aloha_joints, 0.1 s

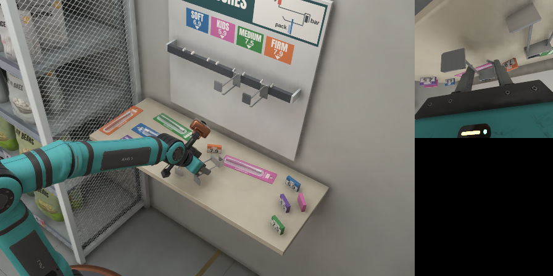R joints -9 -13 129 -9 24 12, 623 78 57, 65 4 -76, -8 100 -1, 45. Camera -11 -777 1111, 46 60 -65, 82 -58 4
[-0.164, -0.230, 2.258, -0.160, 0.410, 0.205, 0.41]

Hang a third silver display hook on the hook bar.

[-0.220, -0.257, 2.172, -0.339, 0.548, 0.249, 0.32]
